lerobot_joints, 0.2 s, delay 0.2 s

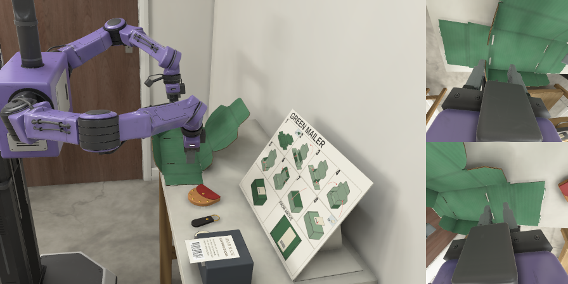R joints 106 46 70 96 -44 -77 66, 540 -140 939, 3 35 -94, -3 -94 -35, 27. L joints 116 37 69 102 -45 -87 84, 509 100 988, 9 -14 -99, -1 -99 14, 53. Torso joints 714. Base. Camera 383 -1321 1606, 17 87 -46, 98 -17 6
{"right_j1.pos": 106.1, "right_j2.pos": 45.8, "right_j3.pos": 70.2, "right_j4.pos": 95.5, "right_j5.pos": -44.2, "right_j6.pos": -76.8, "right_j7.pos": 66.3, "right_grip.pos": 29, "left_j1.pos": 116.3, "left_j2.pos": 37.4, "left_j3.pos": 69.3, "left_j4.pos": 101.6, "left_j5.pos": -45.4, "left_j6.pos": -86.7, "left_j7.pos": 84.1, "left_grip.pos": 56, "t1.pos": 713.8, "forward.pos": 0.0, "left.pos": 0.0, "turn_left.pos": 0.0}

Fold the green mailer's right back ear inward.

{"right_j1.pos": 97.3, "right_j2.pos": 53.0, "right_j3.pos": 75.9, "right_j4.pos": 86.6, "right_j5.pos": -35.8, "right_j6.pos": -69.0, "right_j7.pos": 51.5, "right_grip.pos": 18, "left_j1.pos": 114.0, "left_j2.pos": 23.7, "left_j3.pos": 65.0, "left_j4.pos": 99.6, "left_j5.pos": -58.4, "left_j6.pos": -80.8, "left_j7.pos": 94.6, "left_grip.pos": 64, "t1.pos": 712.7, "forward.pos": 0.0, "left.pos": 0.0, "turn_left.pos": 0.0}
